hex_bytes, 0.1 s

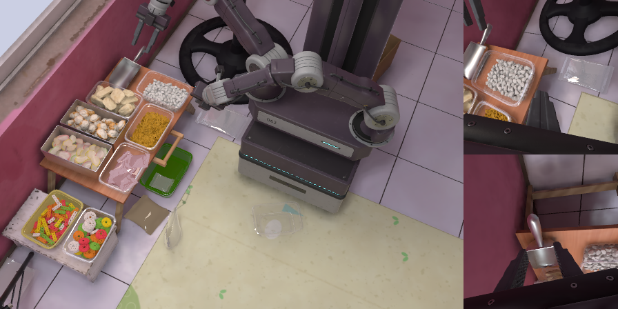R -261 1547 1403, -40 83 -39, 88 23 -41, 46. L -42 1528 1150, -29 82 49, 87 44 -23, 0. Camera 1835, 4 85 52, 100 -4 0

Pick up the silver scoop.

80D7FE80180080080094F808800806800800800FFF
